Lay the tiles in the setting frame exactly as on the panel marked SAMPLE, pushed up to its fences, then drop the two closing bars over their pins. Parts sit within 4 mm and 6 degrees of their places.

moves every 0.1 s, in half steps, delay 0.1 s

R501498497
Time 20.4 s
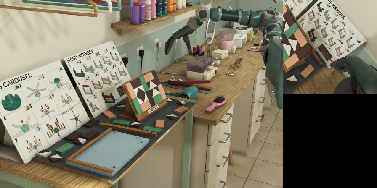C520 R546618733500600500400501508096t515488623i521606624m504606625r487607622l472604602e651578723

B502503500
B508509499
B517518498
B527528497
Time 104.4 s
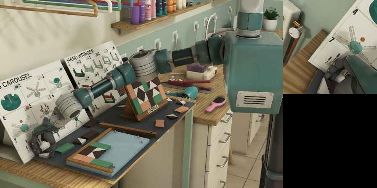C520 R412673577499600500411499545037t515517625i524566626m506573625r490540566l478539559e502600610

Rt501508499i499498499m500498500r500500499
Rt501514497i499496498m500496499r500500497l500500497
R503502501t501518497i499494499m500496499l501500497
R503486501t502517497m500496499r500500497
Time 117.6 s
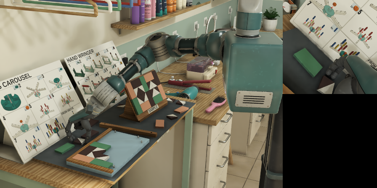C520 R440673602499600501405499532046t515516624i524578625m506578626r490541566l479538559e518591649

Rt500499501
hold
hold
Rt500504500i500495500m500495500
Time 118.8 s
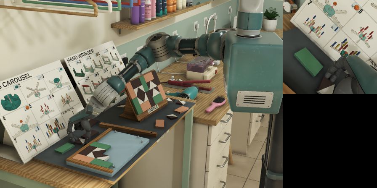C520 R440673602500600500405499532034t515518625i524568625m506567626r490541566l479538559e518591649

Rt500507499i500499500m500498499r500500499
Rt501512498i500498499m500496498r500500497l500501498
R504508499t501517497i499496498m500494497l501500497
R504498499t501517497i499495498r500500497e497494499
R502478499t501517497i499494499m500494498r500500497l501501497e499486503
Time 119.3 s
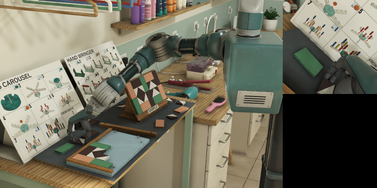C520 R440673602500600500405500532032t515518625i524565625m506565625r490541564l479539558e518591649

R511454490501502502500l501500497e503476509
R530432472501504502500i499493498m500493498r500500497e504468511
R554440450501506502500r500500497l500500498e499472504
R573466433500508500500
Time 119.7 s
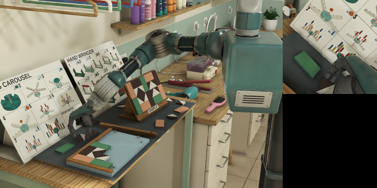C520 R442665600499600500406499533031t515520625i524566626m506566626r490541561l480539554e518587650

R584490420499508498500r499501497l500501498
R587500417499510498500
R587500417502510499500e474516465
R587500417502510499500r500501498l500501499e468514454
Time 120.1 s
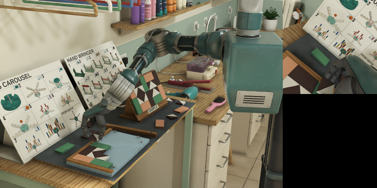C520 R458661585499600500408499539031t515520625i523566625m506566626r490541558l479540552e516587647

R578506427500508500500e471520451
R558516445499506498500e479522461
R537516467e489518474
R518510485
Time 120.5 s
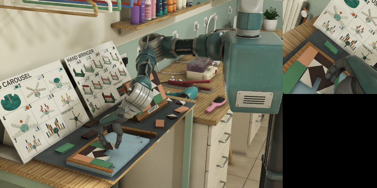C520 R473662571498600500410498544031t515520625i523566625m506566626r490542556l479541551e511591638

hold
hold
hold
R497514499
R496526499
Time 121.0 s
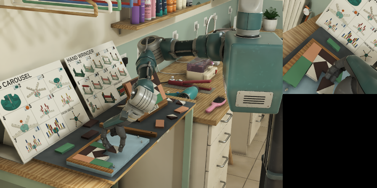C520 R475664570499600500410499544031t515520625i523566625m506566626r490542556l479541551e510592637

R498530501
R499522498
R500512494
R498504488t501512498i500495499m499494498r500501500l500501500
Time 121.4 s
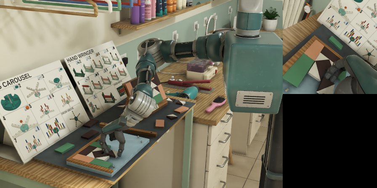C520 R474669570499600500410499544031t515520625i523566625m506566626r490542556l479541551e510595637

Rt500504500i500498500m500498500
R503500497t500499500i500501500m500501500r500499500l500499500
R505500496t500499500i500501500r500499500l500499500
R507500495501500502500t500498500i500502500m500502500
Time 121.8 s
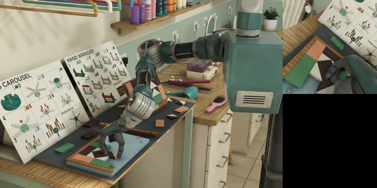C520 R474669569499600500410499544033t515518625i524567626m506566626r490542556l478542551e510596635

R509496497507500512500t500498500i500502500m500502500
R513494500513500523500t500495500i500507500m500507500r500500501l501500501
R513492500515500529500m500508500r500499502l501499503e490504478
R510494503515500529500r500499506l501499506e490504478
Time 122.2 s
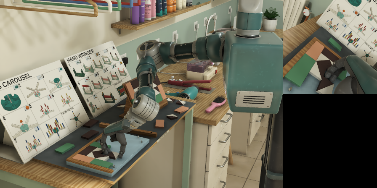C520 R475668569491600504411490544038t515517625i524570626m506570626r490541557l478541551e509597634

R496496506509500520500i500502500r500499505e493498488
R482500509m500500499l500499503
R473502512t499501499r500500502l500500502
R474502511r500500502l500500502
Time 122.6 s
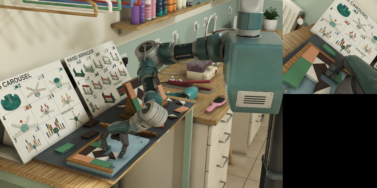C520 R474667570478597511413476543048t515512625i524575626m506576626r490540562l479539557e508596631

R480502509t500503499
R485500505r500500502l500500502
Rt500502500r500500502
Rt500502501
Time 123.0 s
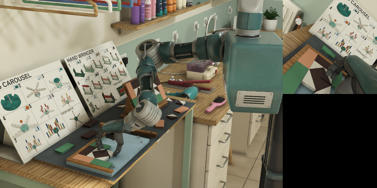C520 R469667572478597511413476543046t515514624i524575626m506575625r490540564l479539559e509595633

R501500497
hold
R503500497
R507496495
R511488496
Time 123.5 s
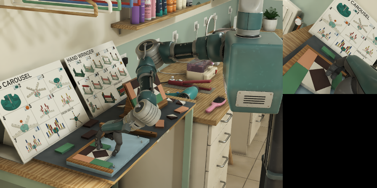C520 R469667572478597511413476543044t515516624i524575626m506575625r490540566l478539560e509595633

R518472508500502500500
R526460529499502498500t500498500i500503500m500503500
R542468557499502496500t500499500e530472557
R557486579499504496500e545476577
